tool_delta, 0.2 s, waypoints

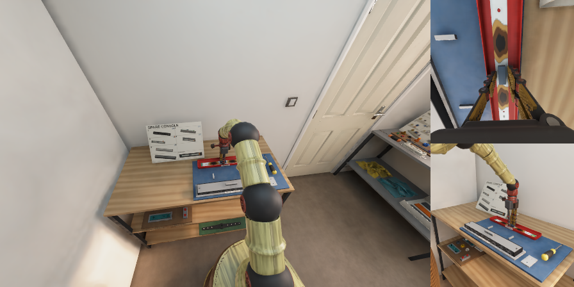R 62 861 743, 0 100 0, -14 0 99, 28. Camera 901, 0 67 74, 100 0 0

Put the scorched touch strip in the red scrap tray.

R500501487
